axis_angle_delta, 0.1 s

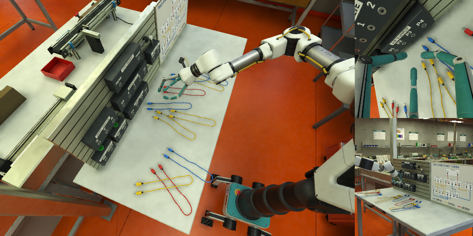R 710 -279 170, 67 27 -70, -65 -26 -72, 34, tips 0 -23 200, 21 12 199, -21 12 199. Base. Camera 480 235 899, 14 -47 -87, -95 -31 2

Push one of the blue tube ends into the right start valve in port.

position: 1.3 0.6 -3.6; rotation: 0.12 0.10 -0.99 0.5; gripper: 2.6; thumb: 0.0 0.5 0.0; index: -0.3 -0.2 0.0; middle: 0.3 -0.2 0.0
base: 0.0 0.0 0.0
